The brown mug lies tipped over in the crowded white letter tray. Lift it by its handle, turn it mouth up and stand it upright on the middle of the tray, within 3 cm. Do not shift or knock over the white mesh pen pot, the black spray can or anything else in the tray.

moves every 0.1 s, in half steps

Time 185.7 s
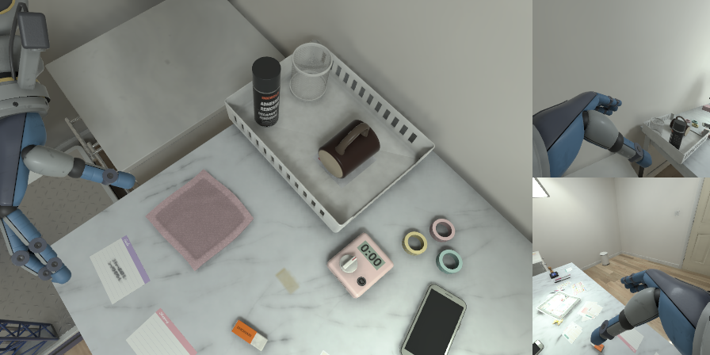C567 R459584275573557463455500411081t513490603i518589604m503590605r489590602e374507321 L421599428557548433418525448081t513510603i518411604m503411605r489410602e344518414

R498498498 L498498498
Rm500499500
Ri498500500m500484499r500491501
Ri496500500m500463488r500464495 L498498500
R498500500i496500500m501452468r502446473
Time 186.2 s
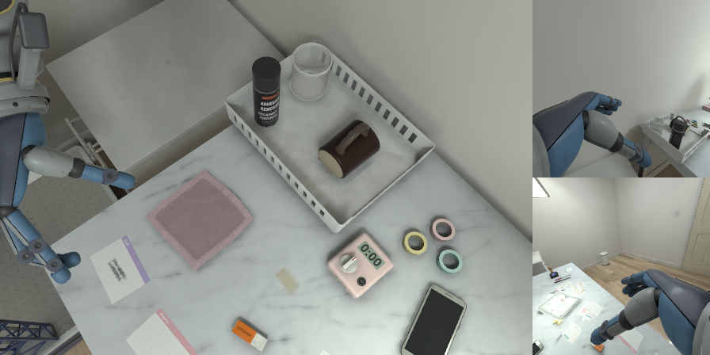C567 R459584275573557463455500411074t513490603i515589604m503564600r489568602e374507321 L421599428557548433418525448081t513510603i518411604m503411605r489410602e344518414

Ri497500500m502463463r502455456
Rm502482471r502478459
Rm501495487r501496477
Rm500498494
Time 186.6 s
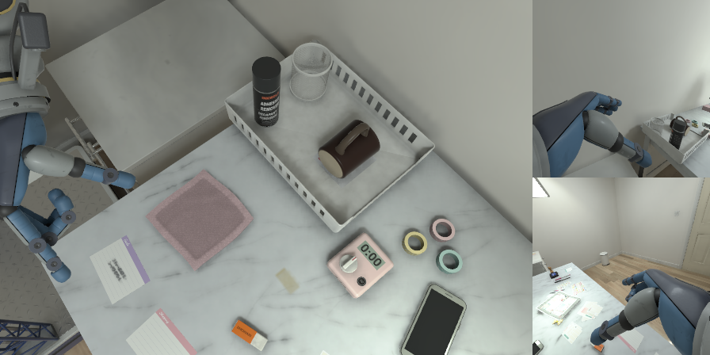C567 R459585275573557463455500411061t513490603i513589604m505536566r491534557e375507321 L421599428557548433418525448081t513510603i518411604m503411605r489410602e344518414

Rt500501500i500499500m500500496r500500497
R505502505500498502500t500504501i500496501
R518510513499494508500t500514503i500487503m500500497r500500498
R533520525498488514500t500512503i500489503
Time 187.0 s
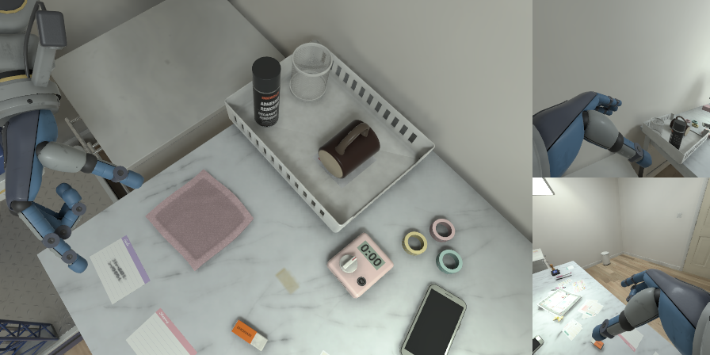C567 R462586277572560465457497410050t513497605i513581606m505536562r492534555e377507321 L421599428557548433418525448081t513510603i518411604m503411605r489410602e344518414

R548528535499482518500t500504501i500496501m500501500r501500500
R559532543499480522500t500499500i499500500m500500501r500500501
R568536550498478526500t500510501i500490501m500500499r500500499
R573538555496476528500t500499497i500501497m500500501r499500500
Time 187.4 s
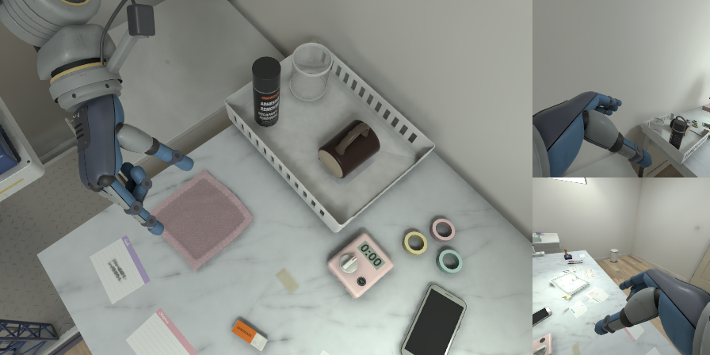C567 R475594288564572474473490404040t513503606i513574607m505536562r492534555e389509318 L421599428557548433418525448081t513510603i518411604m503411605r489410602e344518414

R575536555496474530500t500506501i500494501m500500499r500500499
R575534555498474530500t501517499i501484499m500500498r500500498
R575534557498474528500t500497497i500502494m500500501r500500501
R575536557498474528500t500497491i500500486m500500501e574536492
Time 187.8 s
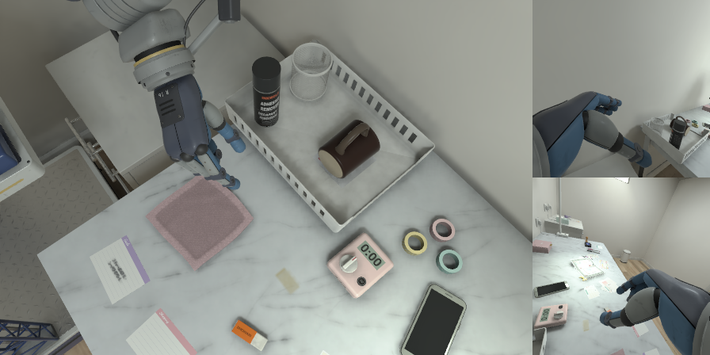C567 R491603301551584483495484401029t513510605i513567604m505536561r492534554e405515317 L421599428557548433418525448081t513510603i518411604m503411605r489410602e344518414

R575536555498474528500t499490492i499511492e576542492
R575536555498476528500t499502487i499503493
R577536557496476528500t500502493i500498495
R577536557496474528500t500504493i500496494
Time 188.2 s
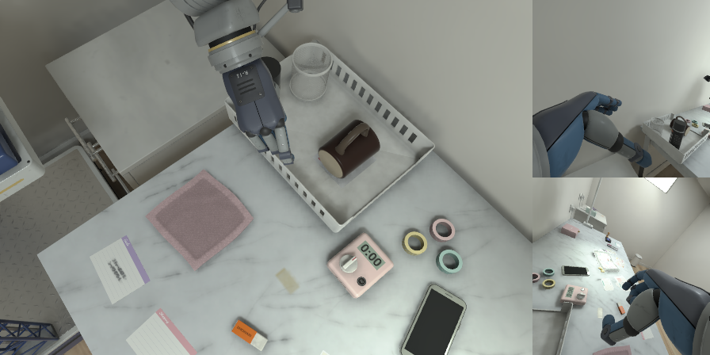C567 R508611313534593489516483403033t513508593i513570594m505537562r491534556e422525317 L421599428557548433418525448081t513510603i518411604m503411605r489410602e344518414

R575538555498474528500t500503497i500496497
R573540555498474528500t500505498i500496499
R573542557496474528500t500505499i501495500
R573546555496474526500t500505500
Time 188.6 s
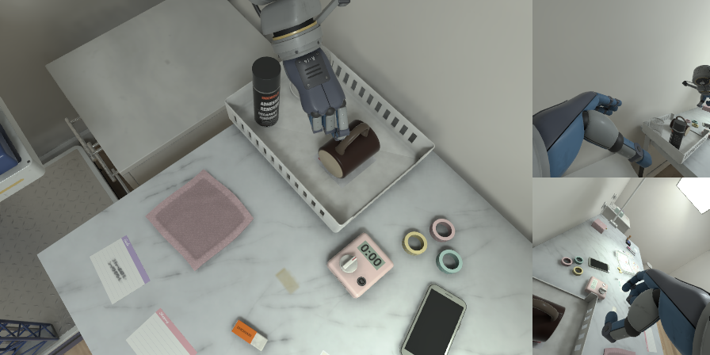C567 R523621326515599492538486408026t513512591i513565592m505537562r491534556e437539320 L421599428557548433418525448081t513510603i518411604m503411605r489410602e344518414

R573550553498476526500t501507499i501493498m500500499r500500499
R568554550498476528500t501514497i502488496m500500497r500500497
R562560547496474528500t500502499i500496499m500500499r500500499
R549560537497476524500t500497500i499504501m500500501r500500501
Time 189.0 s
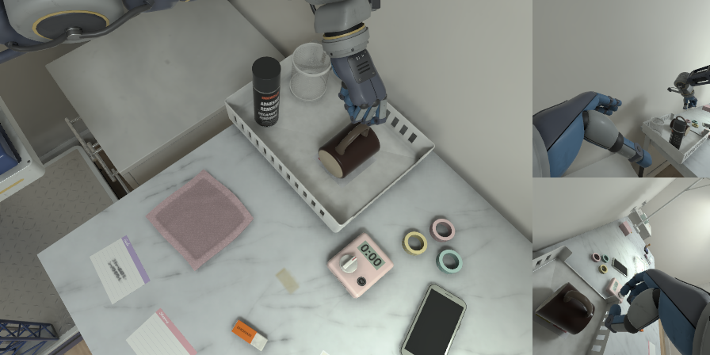C567 R537634336495599490556495417013t513521589i515557589m505537560r491534554e450561328 L422599428557548433418525448081t513510603i518411604m503411605r489410602e344518414

R533558525499482520500
R517546510500486514500t500496501
R506534503499490508500
R502516500499494504500
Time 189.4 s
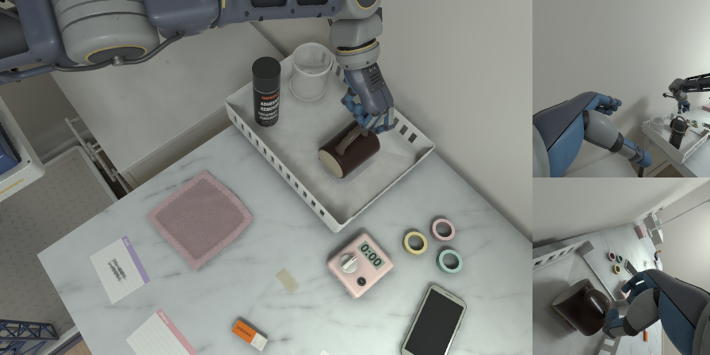C567 R540643339486598489564500423022t513516590i513563591m505537562r491534556e455576332 L421599428557548433418525448081t513510603i518411604m503411605r489410602e344518414

R500506500
R498498498
hold
hold
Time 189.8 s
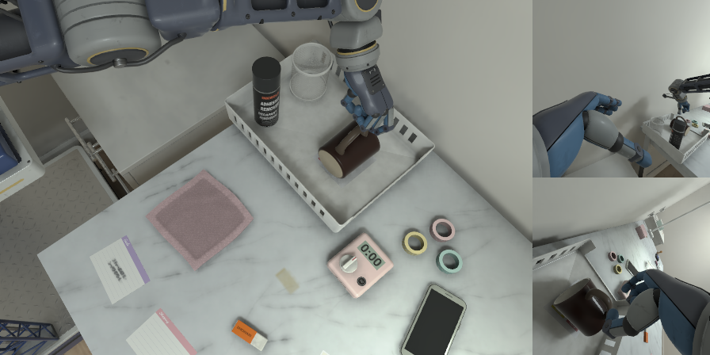C567 R540644339486598489564501423022t513515590i513564591m505537562r491534556e455577332 L421599428557548433418525448081t513510603i518411604m503411605r489410602e344518414

R498506498
R498522498t500501500i500499500
R497534495t500503500i500498500
R495536495t500509498i501492498m500500498r500500498
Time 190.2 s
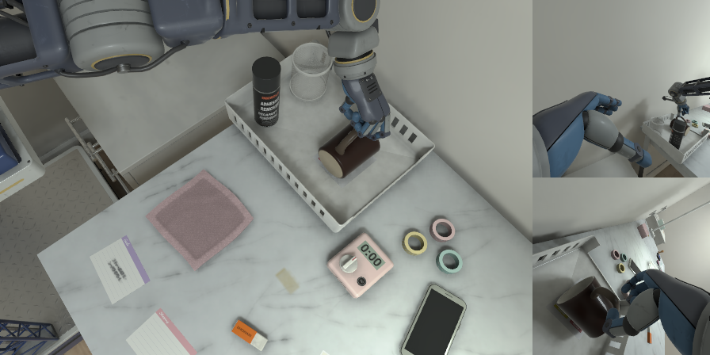C567 R540649338486598489564501423020t513517590i514562591m505537562r491534556e456579332 L422599428557548433418525448081t513510603i518411604m503411605r489410602e344518414

R495530493t500502500i500498500m500500501r501500500
R495524495t501510497i501490497m500500499r500500498
R496516497t501499501i500500501m500500501r500500501
Rt501505499i501493498m500500499r500500499
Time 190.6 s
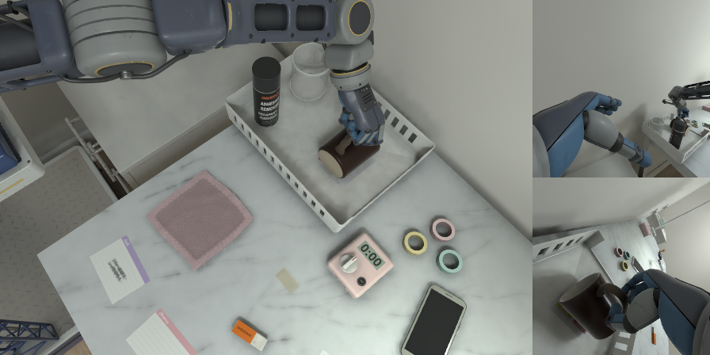C567 R540654337486598489564500423010t514523589i515556590m505536561r492534555e456581332 L421599428557548433418525448081t513510603i518411604m503411605r489410602e344518414

Rt500496502i499504502m500500502r500500501
Rt500502501i500497502m500500502
Rt500502501
Rt500502500i500498500
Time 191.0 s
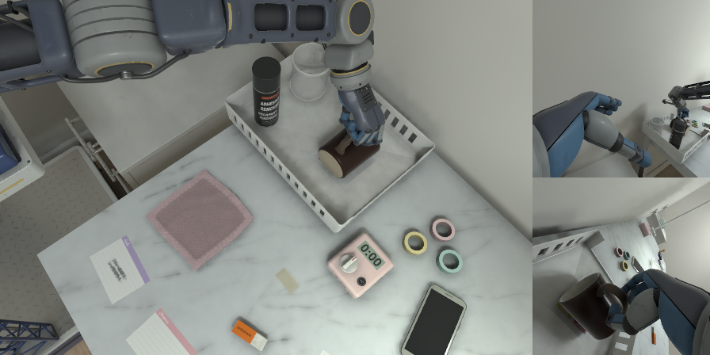C567 R540654337486598489564500423008t514525591i515554592m505536561r492534555e456582332 L421599428557548433418525448081t513510603i518411604m503411605r489410602e344518414

R498502500t501507497i501493497m500501500r500500499
Rt502513494i503487493m500500498r500500498
Rt502516492i503485492m500500497
Rt501511495i501491495r500500498
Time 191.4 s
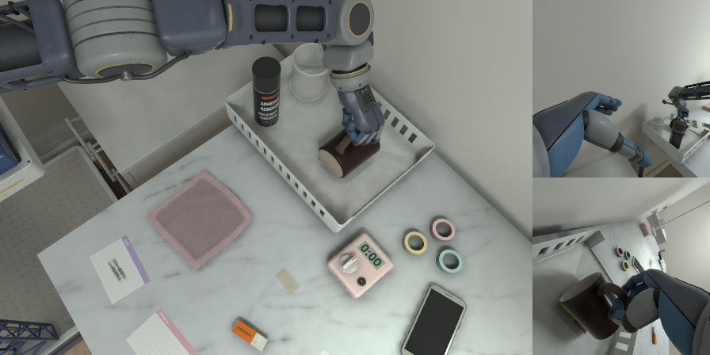C567 R540655337486598489564501423000t516532587i517544587m505537558r492534553e456582332 L421599428557548433418525448081t513510603i518411604m503411605r489410602e344518414

Rt502516491i502488493m500500498r500500498
R498498500t501511494i501493496m500500498r500500498
R498496500t501514492i502489495m500500498r500500498
Rt501515492i502488493m500500498r500500498
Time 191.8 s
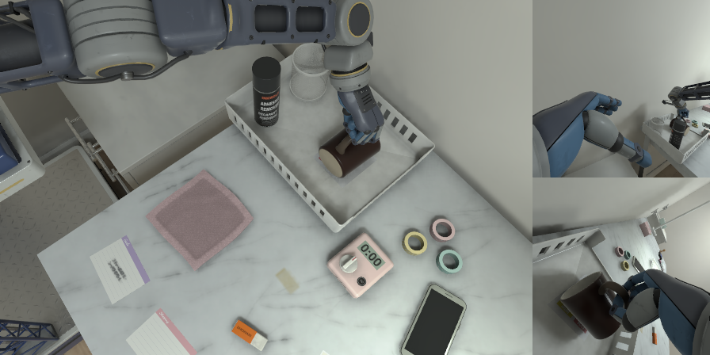C567 R540655337486598489564500423000t516535588i517543589m505537555r492534551e456582332 L421599428557548433418525448081t513510603i518411604m503411605r489410602e344518414

Rm500500498r500500498
Rt502516490i503486491r500500498
Rt501514491i502487492m500501498r500501498
Rt501510494i502491495r500501498
R496496497i502490495
